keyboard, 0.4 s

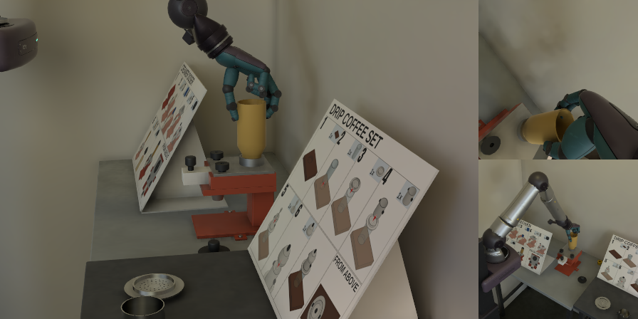R 20 313 1425, 8 97 -24, 95 0 32, 49, tips 17 15 124, 23 79 125, 6 78 125, -10 43 56, -22 42 51. Base. Camera 509, 0 28 96, 100 1 0

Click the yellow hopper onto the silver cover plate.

> a2 f16 x15 thumb -1 1 0
